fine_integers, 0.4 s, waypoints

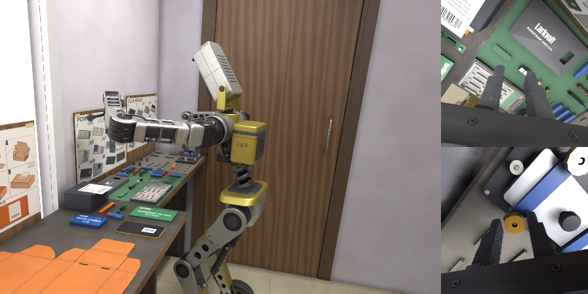R 493 -440 64, 0 0 -100, -93 38 0, 32. L 440 280 202, 0 0 -100, 65 -76 0, 27. Base. Camera -417 1194 515, 36 -90 -23, -92 -39 7
49296,-43964,6445,-17528,26043,-26,3173,44024,28016,20210,-29494,-10786,-1,2688,0,0,0

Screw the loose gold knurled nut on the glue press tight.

49311,-44034,6437,-26811,16470,-42,3173,44018,28016,20193,-29508,-10774,-32,2688,-2,2,-3
